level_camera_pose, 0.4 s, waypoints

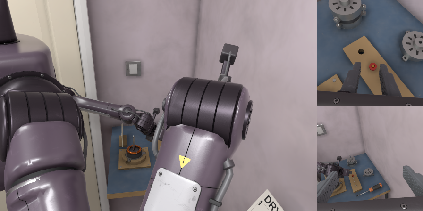R 128 203 470, 20 33 92, 98 3 -22, 110. L 17 615 930, 34 76 56, 85 1 -53, 31. Base. Camera 707, 1 42 91, 100 -1 0
R532551368520533592598503478110 L504654482534576556585501447031 B500500500

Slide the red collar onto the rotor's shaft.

L509666485534576555585500447031
